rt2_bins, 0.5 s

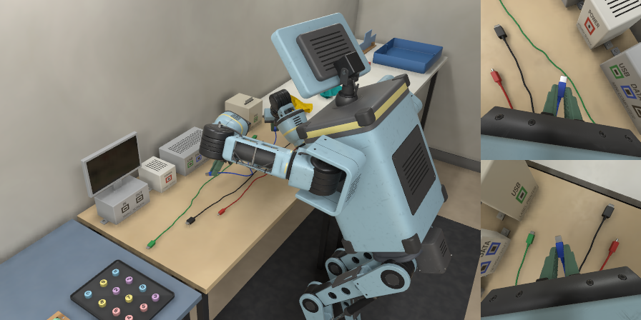R 552 -301 81, 29 -36 -89, -78 -62 -1, 13. L 565 126 78, 30 37 -88, 76 -65 -1, 13. Base. Camera -364 1282 1076, 48 -69 -54, -82 -57 0

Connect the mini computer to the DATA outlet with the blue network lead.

0 149 156 129 127 128 199 255 147 97 129 128 129 57 255 128 128 128
